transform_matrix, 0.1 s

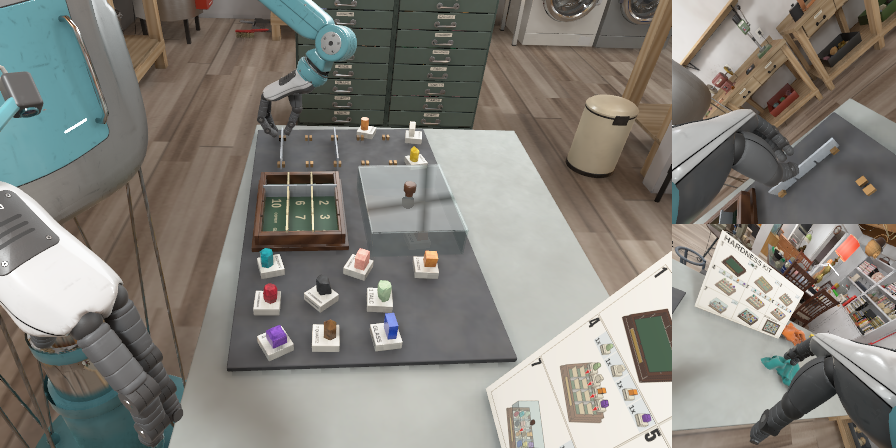R 484 -190 295, 0 0 -100, 100 0 0, 96, tips 15 -12 123, 21 106 124, 4 106 125. L 116 505 67, -4 -3 -100, 82 56 -5, 12, tips 15 -34 124, 21 -61 126, 5 -61 125. Base. Camera 721 -289 584, -40 68 -62, 85 52 2
right matrix: 0.000 1.000 0.000 0.484 1.000 0.000 0.000 -0.190 0.000 0.000 -1.000 0.295; gripper: 0.096; thumb: 0.015 -0.012 0.123; index: 0.021 0.106 0.124; middle: 0.004 0.106 0.125
left matrix: -0.564 0.825 -0.044 0.116 0.826 0.563 -0.026 0.505 0.004 -0.051 -0.999 0.067; gripper: 0.012; thumb: 0.015 -0.034 0.124; index: 0.021 -0.061 0.126; middle: 0.005 -0.061 0.125
base: 0.000 0.000 0.000

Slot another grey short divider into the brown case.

left matrix: -0.565 0.824 -0.045 0.116 0.825 0.564 -0.026 0.506 0.003 -0.052 -0.999 0.053; index: 0.021 -0.060 0.126; middle: 0.005 -0.060 0.125
